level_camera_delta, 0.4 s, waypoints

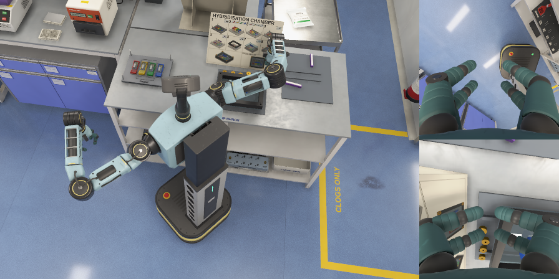R 387 1558 1340, -1 100 0, 1 0 -100, 13, tips 19 -14 109, 19 15 109, -19 15 109, -19 -14 109. L -547 1498 796, 0 100 0, 75 0 66, 38, tips 19 27 131, 19 -27 131, -19 -27 131, -19 27 131. Base. Camera 1660, 2 88 48, 100 -3 0

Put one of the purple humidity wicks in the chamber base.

R635507457500529498500t500500500i500500500m500500500r500500500 L500500500500500500499i500499500m500499500r500500500 B500500500
